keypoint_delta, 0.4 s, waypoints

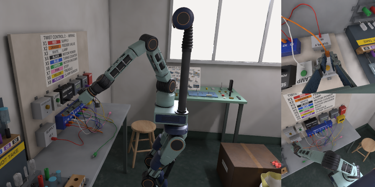R -415 475 1118, -77 64 -5, 6 0 -100, 15. Base. Camera 744, 1 30 95, 100 -2 0

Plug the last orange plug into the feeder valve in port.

R443503492505501513497501542 B500500500
